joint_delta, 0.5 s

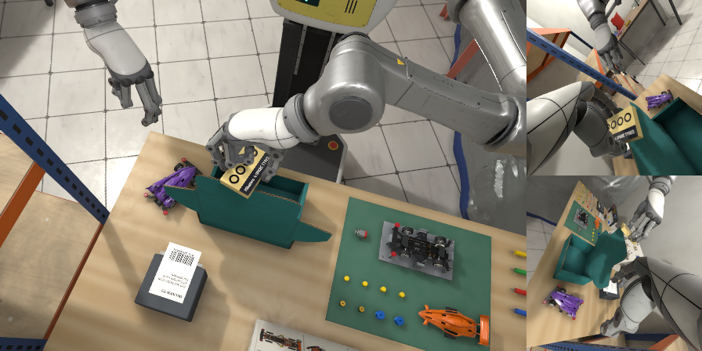R joints 26 87 -12 142 85 -58 -3, 510 -296 1150, 26 -9 -96, 48 88 4, 79, tips 11 3 134, 26 99 136, 6 98 135, -11 43 72. L joints 81 45 -58 117 83 -60 -4, 595 -52 1191, 27 -7 -96, 0 100 -7, 51, tips 12 -11 134, 26 -75 136, 7 -81 135, -11 -47 60. Torso joints 790. Base. Camera 864 19 1747, -42 -6 -90, -27 96 7

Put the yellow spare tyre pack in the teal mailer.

R514486483484497492491501t500500499i500500500m500500500r500500500 L499493497479506502484485t498487499i499508498m499506498 B423515500
